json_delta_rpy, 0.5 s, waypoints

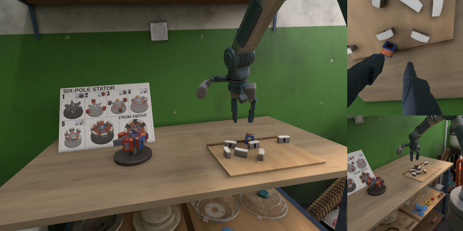R 625 -96 125, 28 -16 -94, 51 86 0, 39. Base. Camera -37 245 344, 96 -12 -27, -14 -99 -5

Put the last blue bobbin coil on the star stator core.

{"arm": {"position": {"x": 13.9, "y": -43.2, "z": -38.3}, "rotation": {"roll": -0.9, "pitch": -1.1, "yaw": -7.1}}}
